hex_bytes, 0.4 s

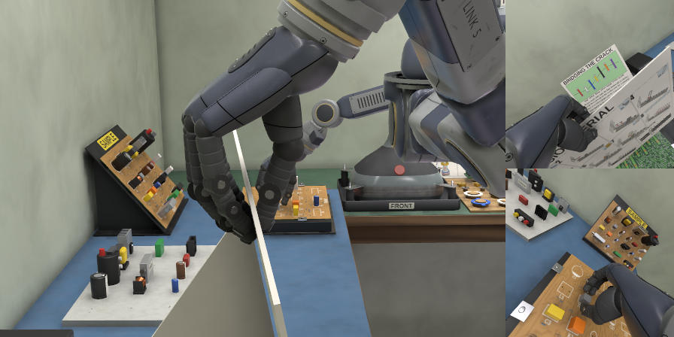R 43 471 1708, -5 100 1, -100 -5 6, 19, tips 15 30 125, 24 64 125, 7 64 125, -10 40 61, -22 40 55. L -5 154 521, 6 99 8, 100 -6 -7, 0, tips 15 -39 123, 21 -52 125, 4 -50 124, -12 -48 122, -28 -50 109. Base. Camera 531, -1 22 97, 100 3 0

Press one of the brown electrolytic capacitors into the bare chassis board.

AB68BB6817FD81F51FB457FE7C18008008367FD8018428018027F081E7F8804812800800800800800800FFF800800800800800800800800800800800800800800800800800800
